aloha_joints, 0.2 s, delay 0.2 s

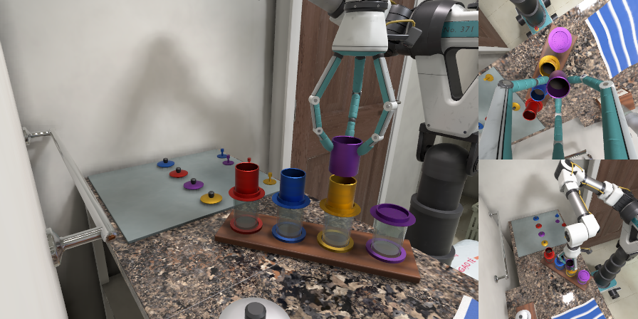R joints 118 28 -102 123 111 -79 60, 436 -9 1149, 0 0 -100, 87 50 0, 44, tips 0 -29 199, 24 14 199, -25 14 199. Torso joints 451. Base. Camera 880 296 1310, -55 -76 -35, -81 58 1
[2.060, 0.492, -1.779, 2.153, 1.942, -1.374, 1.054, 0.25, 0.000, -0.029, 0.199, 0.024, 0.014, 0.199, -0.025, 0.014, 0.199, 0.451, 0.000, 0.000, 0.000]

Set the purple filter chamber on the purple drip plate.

[2.048, 0.360, -1.771, 2.307, 1.895, -1.264, 1.326, 0.17, 0.000, -0.017, 0.196, 0.008, 0.005, 0.194, -0.009, 0.003, 0.194, 0.451, 0.000, 0.000, 0.000]
